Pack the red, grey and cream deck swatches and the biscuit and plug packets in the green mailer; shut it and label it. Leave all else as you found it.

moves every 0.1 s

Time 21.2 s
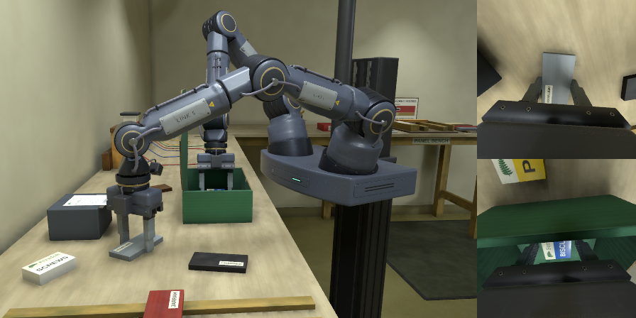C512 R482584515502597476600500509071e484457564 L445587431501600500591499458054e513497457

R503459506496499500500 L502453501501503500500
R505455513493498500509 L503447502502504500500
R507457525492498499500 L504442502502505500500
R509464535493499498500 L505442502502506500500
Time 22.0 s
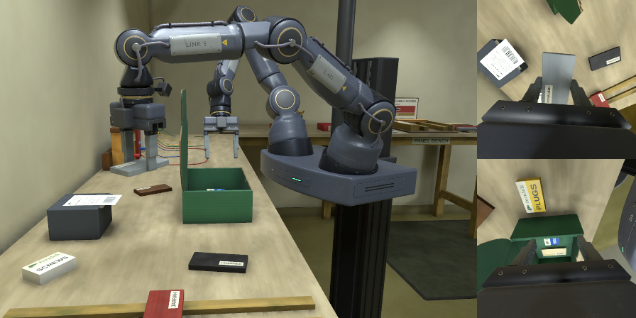C512 R485560540504593462599499510080e503446608 L449541433500600505583502444054e522476459

R482519543495501500500 L522446506502510500500
R475521534494501500500 L528450509501511500500
R471519523494500500500 L536457513501513500500
R474514512495499500500 L543467518500514500500
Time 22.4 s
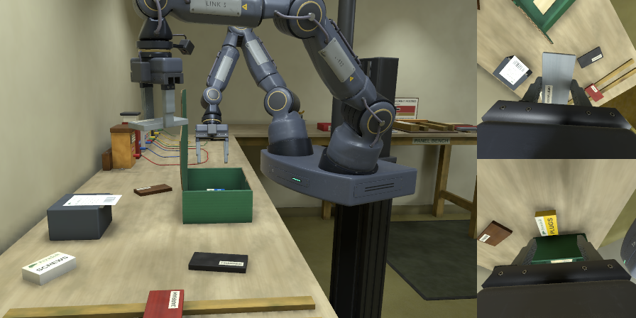C512 R476569554505589455600499509080e499454620 L460521437501600506573504431054e533462460

R484508505 L549482522499516501500
L550496526499516501500
L548510529499516500500
L544520533499515500500
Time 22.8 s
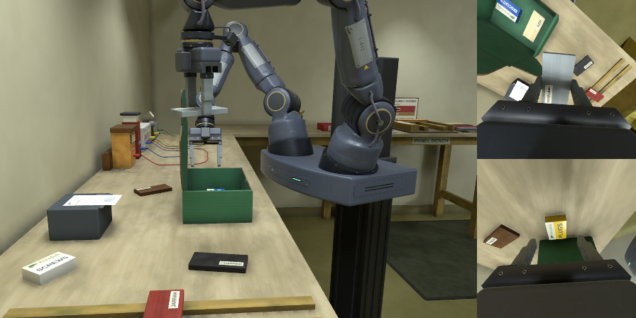C512 R472571555505588453599499510080e496457623 L480518447501600504555503416054e555447463

R500499500 L536529534499514500500
L530534537499514500500
L522538537499513500500
L516541539499513500500
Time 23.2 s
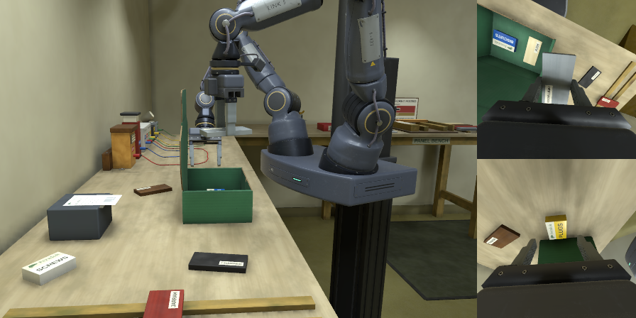C512 R471571555505588453599500510080e495457623 L492532462501600502537501407054e563443466

L507541538499512500500e486504502
L499541539499512501500
L492541538499512501500
L486537535500511501500
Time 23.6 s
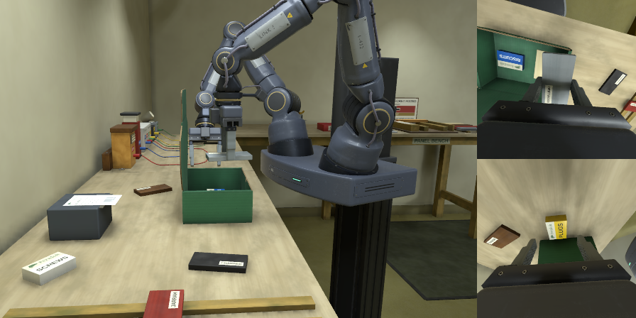C512 R471571555505588453599500510080e496457623 L491549478501600500520500402054e554445468

L484531530500509501500
L485524522500507501500
L491513513500505501500
hold
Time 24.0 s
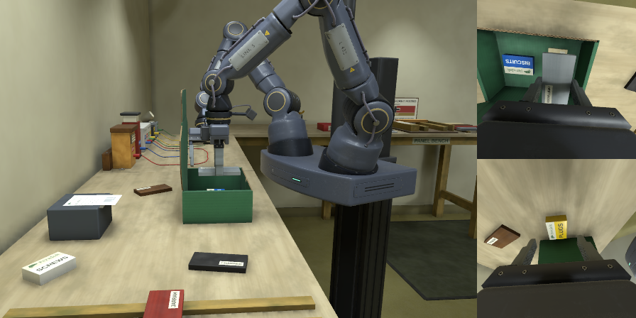C512 R471571555505588453599500510080e496457623 L485560488500600500509500400054e542450471

hold
hold
hold
hold
L501499498
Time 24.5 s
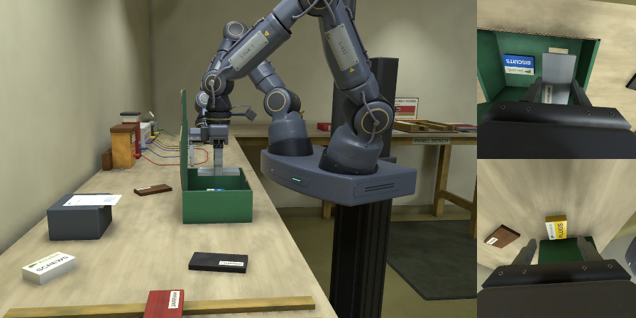C512 R471571555505588453599500510080e496457623 L485560488500600500509500400054e542450471

hold
hold
hold
L501512499
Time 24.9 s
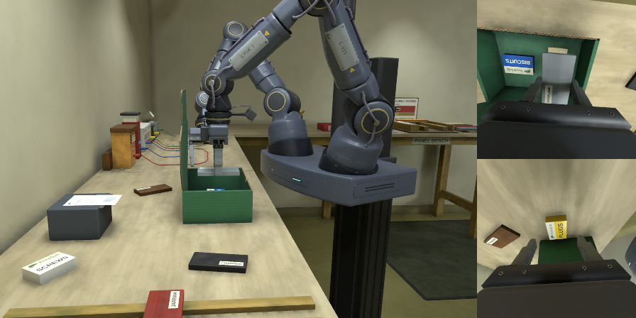C512 R471571555505588453599500510080e496457623 L485560488500600500509500400054e542450471

R501502499 L501525499500499500500
R502512493 L501534500
R503523487499500501500 L501536500
R504529484 L501535500
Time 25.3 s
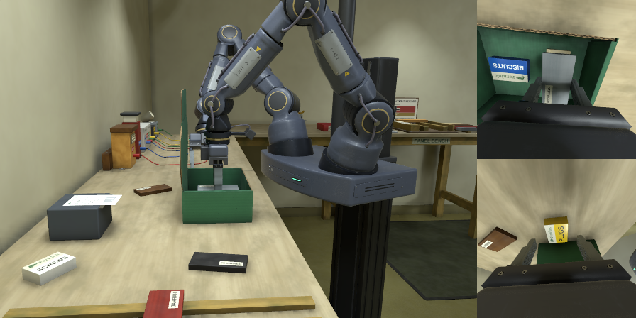C512 R472577552505588452599500510080e490461621 L485575488500600500510500400054e535455472

R504529484 L501530500
R503521487 L502522500
R502513492500500500467 L502515499500500500517
R502507496 L502507500
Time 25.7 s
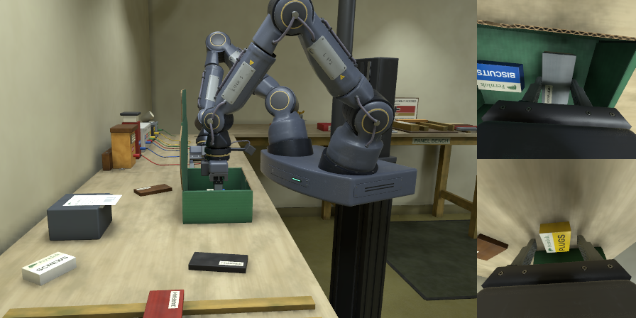C512 R472586547505588452599500510080e480468616 L485584488500600500510500400056e528460473

R501504498 L501502500
hold
hold
hold
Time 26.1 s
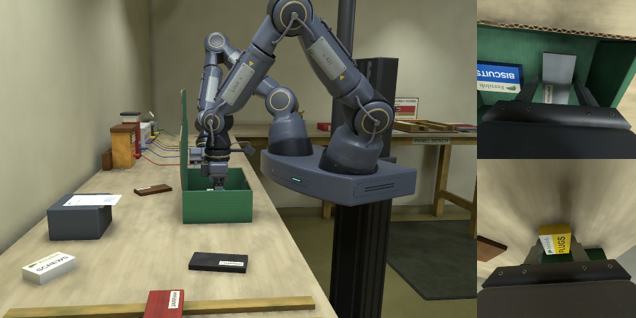C512 R472586547505588452599500510049e479469616 L485584488500600500510500400071e528461473

hold
hold
R502499500500500500497
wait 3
R501485500 L501486500
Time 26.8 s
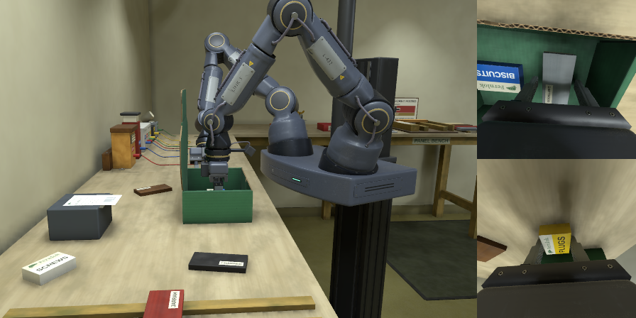C512 R473586547505588452599500510049e479469616 L485584488500600500510500400071e528461473

R502471500 L501471499500499500500
R509458502501501500500 L504458496498494501500
R518455501501502499500 L507455491496488501514
R525457491501501499500 L510459483495483501500
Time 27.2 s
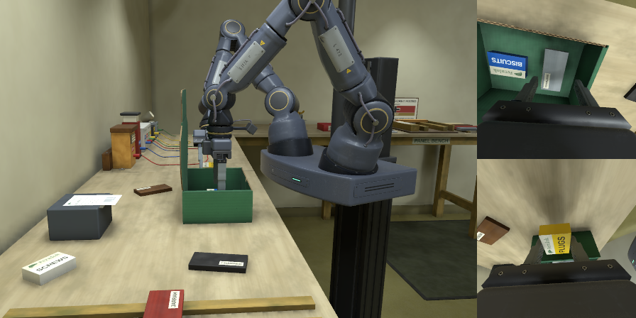C512 R477569547504588453600499508049e492456617 L486567485499600496521496402071e538452473

R527465478501500499500 L512468474495481502500
R522476461 L512478464495481502500
R514486450500499500500 L512484457495481502500
R505492445499499501500 L510490452494481502500
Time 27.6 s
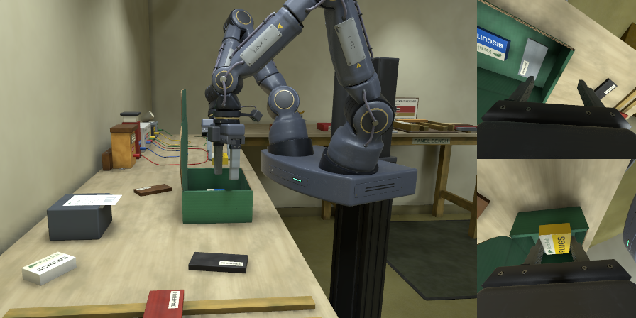C512 R485560531505589454600499509049e498449608 L491558470498599489547491412085e548446473

R500494447498499501500 L509495448494481503500
R497495455 L506498445494482503500
R495495466499500501500 L503500444494482503500
R496496481 L499501443494482503500
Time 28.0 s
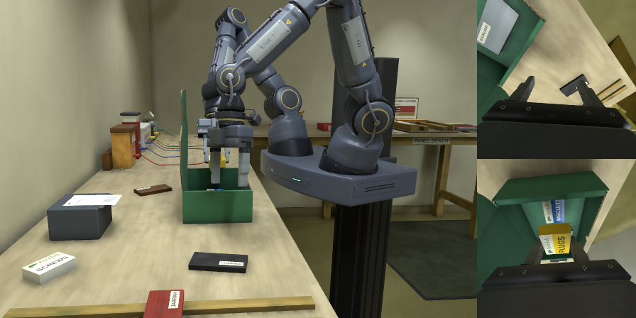C512 R483559514504588453600500510049e492449594 L493558447499598480569486429085e551446470

R499498493 L497503442494481504500
L494504443494481504500
L491505445494482504500
L488506444493482505500
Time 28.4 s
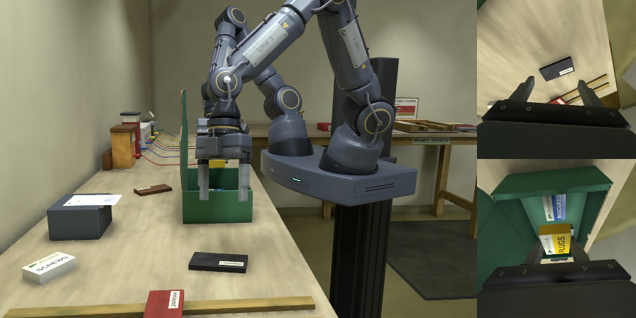C512 R483558513504588452600501510049e492449593 L490560423500596472586486451085e545451465

L486507444493482505500
L484507448493483505500
L483508448493482506500
L480509450493482506500
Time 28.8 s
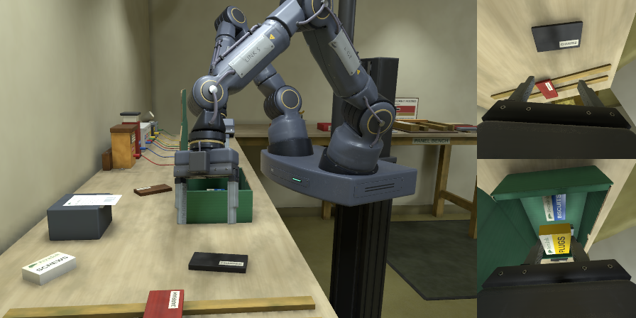C512 R483559513504588452600501510049e492449593 L484563401502593463597489477085e535460460

L479509452493483506500
L478509454493483507500
L479509457493484507500
L481508465494487506500
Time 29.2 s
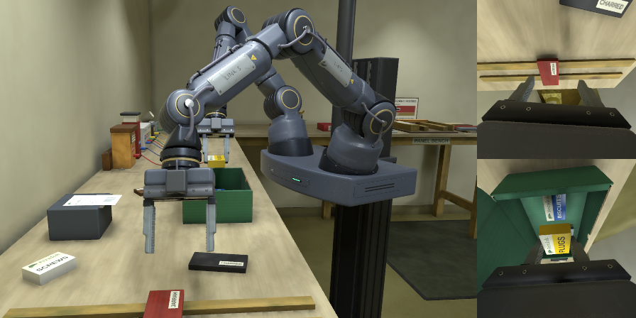C512 R483558513504588452600501510049e492449593 L475567382504589455600496501085e525475455

L484506474495490505500
L490503486497494503500
L497501495
hold
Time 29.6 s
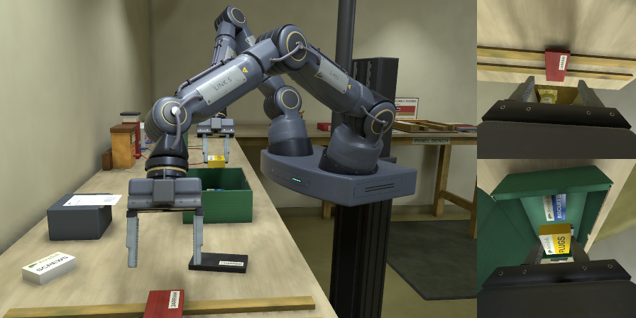C512 R483558513504588452600501510049e492449593 L471569376504588453600499508085e521484452

hold
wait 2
L500499502
hold
hold
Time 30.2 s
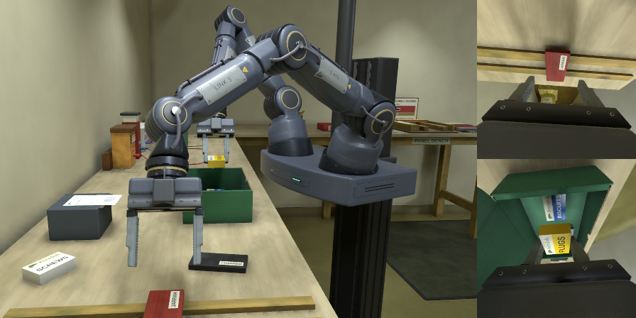C512 R483558513504588452600501510049e492449593 L471569376504588452600500508085e521483452

L501499501
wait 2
R501511501
R501522501500501499500 L501501500
R501530501 L501511494
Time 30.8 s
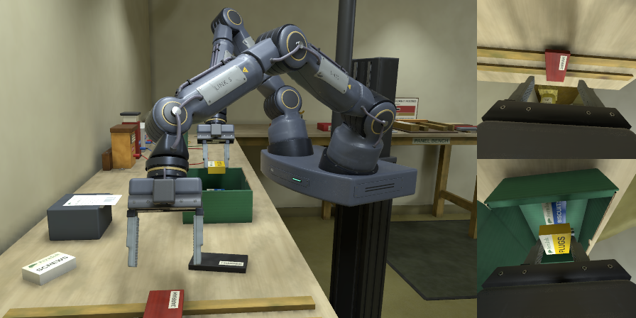C512 R483564513505588452600500509049e489451591 L471569376504588452600500508085e521484452

R501531501 L501522488500499501500
R501531501 L502529484
R501527500 L501528485
R501521501 L502522488
